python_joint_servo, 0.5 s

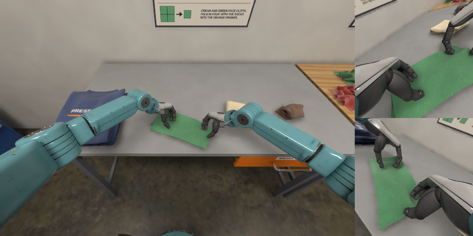R joints 48 35 -58 85 54 -49 32, 538 -132 846, -15 31 -94, 97 25 -7, 36, tips 15 21 125, 21 73 125, 4 72 125. L joints 63 14 -71 56 67 -45 18, 592 33 845, -20 -25 -95, -91 40 8, 37, tips 15 -21 125, 21 -73 125, 4 -72 125. Torso joints 345. Base. Head 0 49. Camera 133 0 1398, 66 0 -75, 0 -100 0
right.servo_j([0.842, 0.611, -1.010, 1.481, 0.945, -0.863, 0.563])
right.gripper.move(0.036)
right.move_thumb(0.015, 0.021, 0.125)
right.move_index(0.021, 0.073, 0.125)
right.move_middle(0.004, 0.072, 0.125)
left.servo_j([1.107, 0.248, -1.232, 0.974, 1.161, -0.792, 0.309])
left.gripper.move(0.037)
left.move_thumb(0.015, -0.021, 0.125)
left.move_index(0.021, -0.073, 0.125)
left.move_middle(0.004, -0.072, 0.125)
torso.move(0.345)
base.move(0.000, 0.000, 0.000)
head.move(0.001, 0.850)

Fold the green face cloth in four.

right.servo_j([0.774, 0.661, -1.007, 1.636, 0.858, -0.898, 0.687])
right.move_index(0.021, 0.072, 0.125)
right.move_middle(0.004, 0.071, 0.125)
left.servo_j([1.113, 0.217, -1.228, 0.933, 1.183, -0.795, 0.266])
left.gripper.move(0.038)
left.move_middle(0.004, -0.075, 0.126)
